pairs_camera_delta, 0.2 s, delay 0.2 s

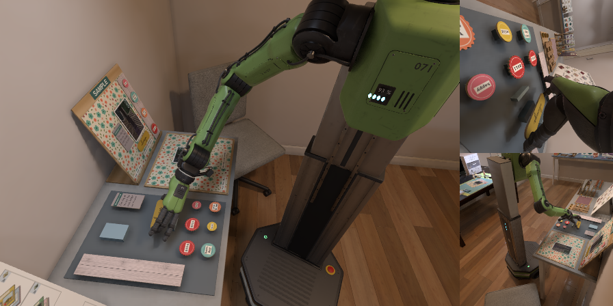R -221 194 818, -67 51 54, 2 74 -67, 96, tips 10 -6 123, 27 143 97, 4 115 125, -15 134 108. Base. Camera 761, 4 -72 -69

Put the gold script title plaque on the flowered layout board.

position x=+38 y=-27 z=-1 rotation rx=+1.9 ry=-10.4 rz=-10.3 thumb thumb_x=+0 thumb_y=+4 thumb_z=+1 index index_x=+0 index_y=+1 index_z=-1 middle middle_x=+0 middle_y=-5 middle_z=+1 ring ring_x=+0 ring_y=+0 ring_z=+0 | base forward=+0 left=+0 turn_left=+0.0
